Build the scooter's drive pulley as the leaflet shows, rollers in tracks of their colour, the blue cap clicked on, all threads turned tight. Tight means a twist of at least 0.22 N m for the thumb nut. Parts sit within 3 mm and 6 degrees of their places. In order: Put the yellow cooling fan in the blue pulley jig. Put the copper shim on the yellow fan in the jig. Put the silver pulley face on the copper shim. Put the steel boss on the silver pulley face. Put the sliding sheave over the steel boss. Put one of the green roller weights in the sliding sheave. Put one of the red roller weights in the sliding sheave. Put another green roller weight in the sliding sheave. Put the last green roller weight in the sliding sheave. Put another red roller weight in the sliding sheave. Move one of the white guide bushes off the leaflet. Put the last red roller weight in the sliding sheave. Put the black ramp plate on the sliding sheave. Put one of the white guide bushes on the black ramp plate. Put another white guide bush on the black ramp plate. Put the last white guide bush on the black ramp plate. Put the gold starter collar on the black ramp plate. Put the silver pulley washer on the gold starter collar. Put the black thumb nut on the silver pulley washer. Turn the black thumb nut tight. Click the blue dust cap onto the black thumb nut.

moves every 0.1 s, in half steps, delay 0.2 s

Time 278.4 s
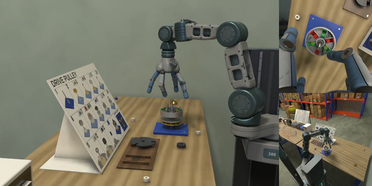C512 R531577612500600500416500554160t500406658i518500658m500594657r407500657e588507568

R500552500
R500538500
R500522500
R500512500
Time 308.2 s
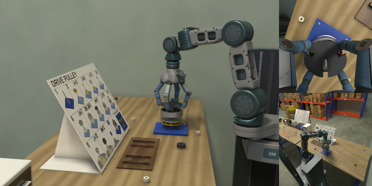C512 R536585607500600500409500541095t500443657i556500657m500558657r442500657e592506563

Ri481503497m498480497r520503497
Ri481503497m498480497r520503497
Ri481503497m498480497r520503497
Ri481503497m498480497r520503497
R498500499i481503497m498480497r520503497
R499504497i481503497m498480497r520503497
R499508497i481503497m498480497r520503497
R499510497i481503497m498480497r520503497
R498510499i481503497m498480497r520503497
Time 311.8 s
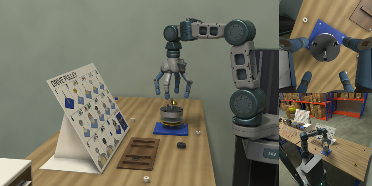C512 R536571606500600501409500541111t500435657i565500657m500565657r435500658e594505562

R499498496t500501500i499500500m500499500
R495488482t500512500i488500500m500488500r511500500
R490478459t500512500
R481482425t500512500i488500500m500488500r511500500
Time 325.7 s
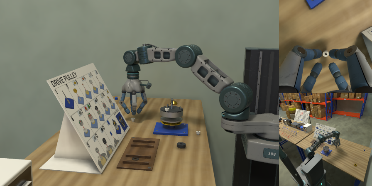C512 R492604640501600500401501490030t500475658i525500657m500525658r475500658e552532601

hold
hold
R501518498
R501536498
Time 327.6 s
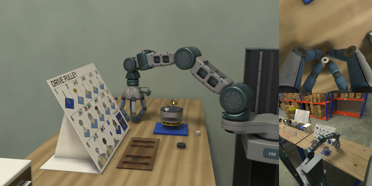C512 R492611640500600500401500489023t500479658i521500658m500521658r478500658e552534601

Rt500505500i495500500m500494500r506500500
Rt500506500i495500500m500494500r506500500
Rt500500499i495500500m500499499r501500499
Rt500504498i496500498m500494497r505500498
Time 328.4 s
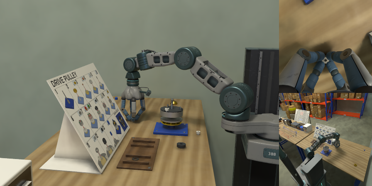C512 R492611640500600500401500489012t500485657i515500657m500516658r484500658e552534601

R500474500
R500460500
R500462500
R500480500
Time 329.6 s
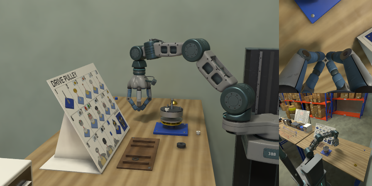C512 R504593634499600500400499506011t500485657i515500657m500515658r485500658e563521592

R599430451499536497500
R598442453499536497500
R580472460499530497500
R552500474499520497500
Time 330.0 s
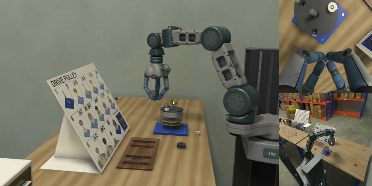C512 R524578624499600500405499532011t500485657i515500657m500515658r485500658e580510578

R524510489499510497500
hold
hold
R498500499501500498500
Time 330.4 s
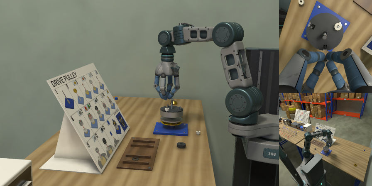C512 R531579620500600500409500541011t500485657i515500657m500515658r485500658e586508573

hold
hold
hold
R503502499
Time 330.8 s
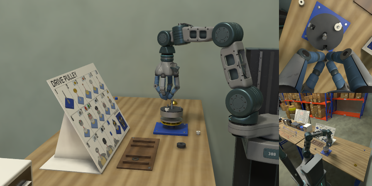C512 R531579620500600500409500541011t500485657i515500657m500515658r485500658e585508573

R504504495
R505504491
R503504490
R503506490
R504506489
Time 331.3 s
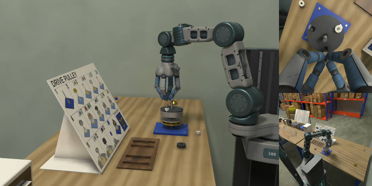C512 R532580619500600500409500541011t500485657i515500657m500515658r485500658e586507572

R505504489
R505504491
R504506493
R502510494
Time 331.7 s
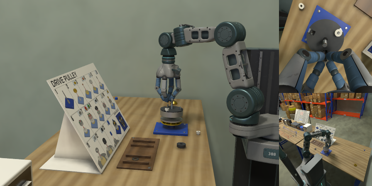C512 R533581616500600500409500541011t500485657i515500657m500515658r485500658e587507570

R501510498
R500512500
R500512500
R500512500
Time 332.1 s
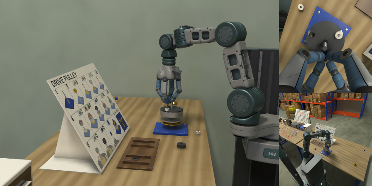C512 R533583616500600500409500541011t500485657i515500657m500515658r485500658e587507570

R500512500
R500512500
R500510500
R500508500
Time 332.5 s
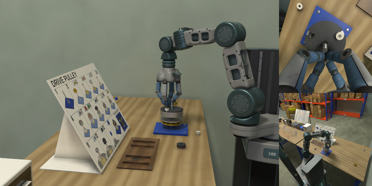C512 R533586616500600500409501541011t500485657i515500657m500515658r485500658e587507570

hold
hold
Rt500507497m499487493r512500494
Rt500503498i495500497m500494497r506500497
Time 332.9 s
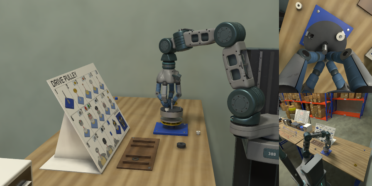C512 R533587616500600500409500541011t500485657i515500657m500515658r485500658e587508570

Rt500499500i501500500m500501500r499500500
Rt500498500i502500500m500503500r497500500
Rt500496500i504500500m500504500r496500500
Rt500492500i508500500m500508500r493500500
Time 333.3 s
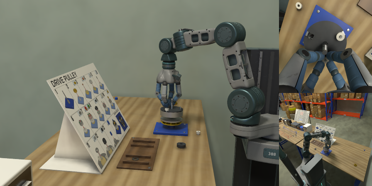C512 R533587616500600500409500541015t500483658i517500658m500517658r483500658e587508570

Rt500494500i506500500m500508500r494500500
Rm500504500
hold
R500496500
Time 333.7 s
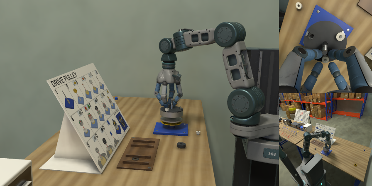C512 R533587616500600500409500541029t500476658i523500658m500525658r476500658e587508570

R500492500
R500462500
R500422500
R500422500
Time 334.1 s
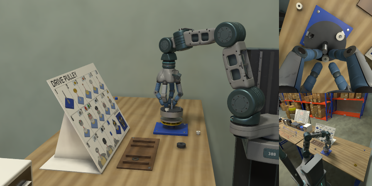C512 R533584616500600500409500541029t500476658i524500658m500524658r476500658e587507570

R500460500
hold
hold
hold
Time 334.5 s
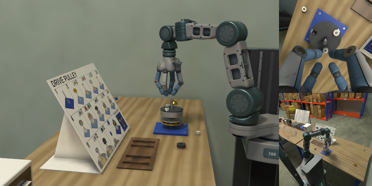C512 R533573616500600500409500541029t500476658i524500658m500524658r476500658e588507570

B499500498
B493500489
B482500474
R502500507 B470501460
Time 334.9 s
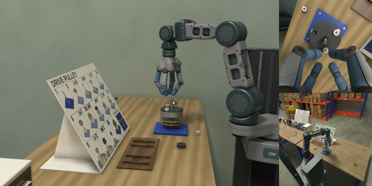C512 R533573618500600500409500542029t500476658i524500658m500524658r476500658e588507572

B461501453
B457501446
B456502442
B458502442
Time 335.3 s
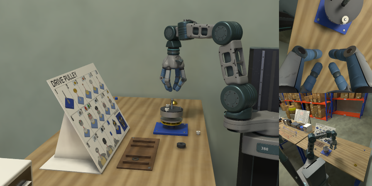C512 R544573651500600500417500556029t500476658i524500658m500524658r476500658e590507596

B464501452
B474500466
B485500481
hold
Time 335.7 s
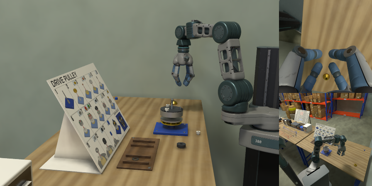C512 R559573681500600499427501568029t500476658i524500658m500524658r476500658e596507619

R497500495
hold
hold
hold
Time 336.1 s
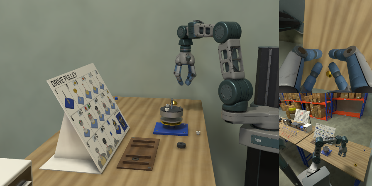C512 R560573682500600500427500569029t500476658i524500658m500524658r476500658e597507620

hold
hold
hold
hold
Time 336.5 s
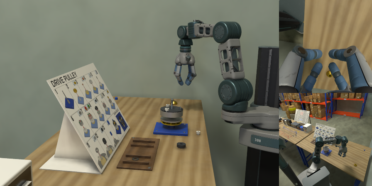C512 R560573682500600500427500569029t500476658i524500658m500524658r476500658e597507621

hold
R501500475500502500500t500499500i501500500
R503500449500504500500
R507500416500506500500
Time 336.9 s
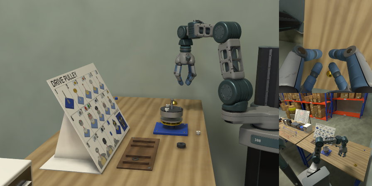C512 R560574681500600500428501569029t500476658i524500658m500524658r476500658e597506619

R509504396500508500500
R509506383500508500500
R510508382500510500500
R509510383499510497500
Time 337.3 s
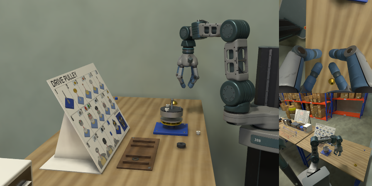C512 R562574661500600500432500573030t500475658i525500658m500524658r476500658e604504602

R508514385499508497500
R508516385498508499500
R511520384500510500500
R510526386500508500500
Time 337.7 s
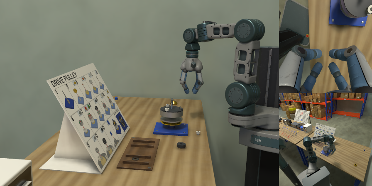C512 R563577636500600500437500577030t500475658i525500658m500524658r476500658e614504586

R508532387498508499500
R507540391498508499500
R507548395498508499500
R508564406500508500500
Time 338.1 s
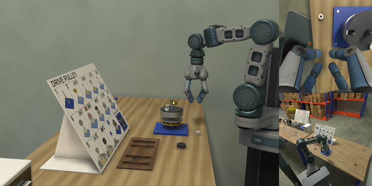C512 R565584613500600500442500581030t500475658i525500658m500524658r476500658e626505576

R507576423499508502500
R505570451497508501500
R503554478
R500530494499502502500
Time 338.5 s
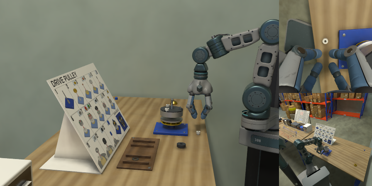C512 R566598596501600500447500585030t500475658i525500658m500524658r476500658e628504575

hold
R500500500
hold
hold
